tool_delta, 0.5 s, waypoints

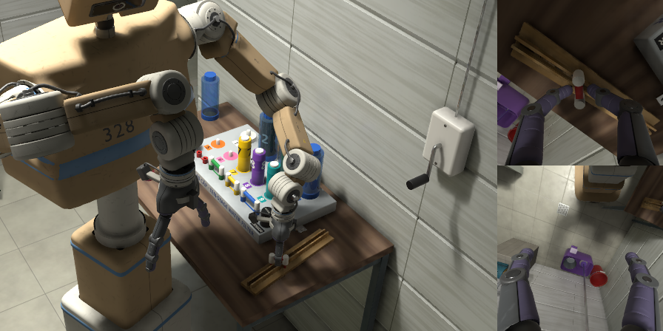R -91 905 942, 0 100 0, 61 0 80, 126, tips 0 -74 146, 0 74 147. L 133 1359 1369, 0 100 1, 13 -1 99, 19, tips 0 18 146, 0 -18 147. Base. Camera 1410, 2 61 79, 100 -4 0

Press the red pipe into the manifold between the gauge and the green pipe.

R500500500 L501499501500500500481t500493499i500509498
